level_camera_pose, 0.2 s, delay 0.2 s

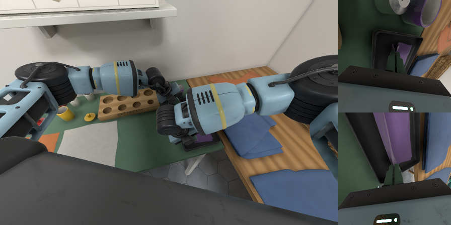R 104 449 211, 51 85 13, 82 -53 22, 2. L 49 449 412, 51 85 14, 82 -53 22, 2. Base. Head 12 52. Camera 493, 0 79 61, 100 0 0
R526612303551585513582447522002 L512612353551585514582447522002 B500500500 E500500

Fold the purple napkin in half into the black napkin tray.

R523616302551585513582447522003 L510617352551585514582447522002 E499500
